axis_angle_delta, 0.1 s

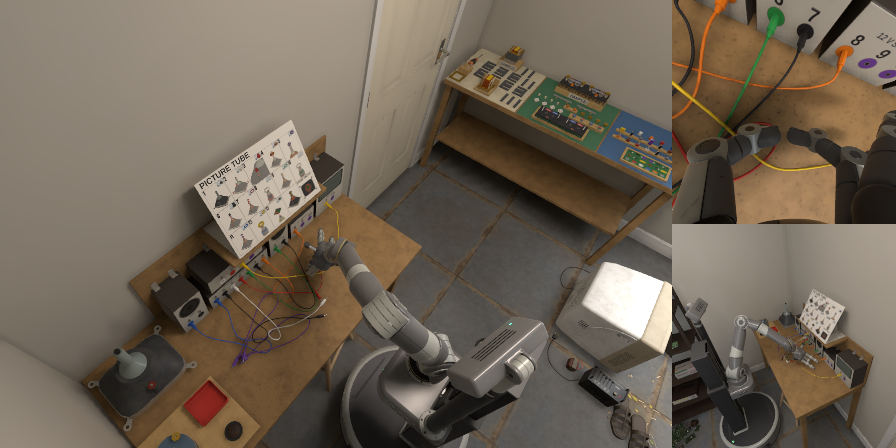R 651 -60 45, 53 -4 -85, 26 -95 20, 6, tips 0 -16 158, 30 125 157, 0 14 160, -30 122 159. Camera 117 593 1460, 33 -49 -81, -77 -63 7

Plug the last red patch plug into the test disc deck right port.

position: 1.0 -0.4 -2.2; rotation: 0.02 -0.92 0.39 0.1; gripper: 0.7; thumb: 0.0 0.0 0.0; index: 0.0 -0.1 0.0; middle: 0.0 0.0 -0.1; ring: 0.0 0.3 -0.3
